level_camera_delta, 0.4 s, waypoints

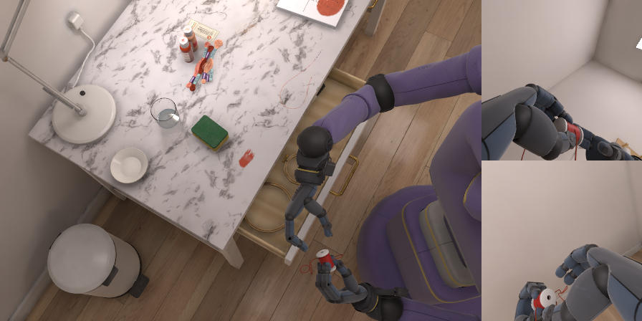R 88 968 171, 46 39 -80, -89 16 -43, 43, tips 16 11 106, 26 69 107, 7 69 107. L 117 999 116, -46 -38 80, 71 38 59, 8, tips 20 -27 106, 26 -50 107, 7 -50 107. Camera 1976, -7 94 34, 100 7 0

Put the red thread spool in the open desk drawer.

R518517467500500500499t500500500i500500500m500500500 L500500500500500500493t499486495i500510495m500506498
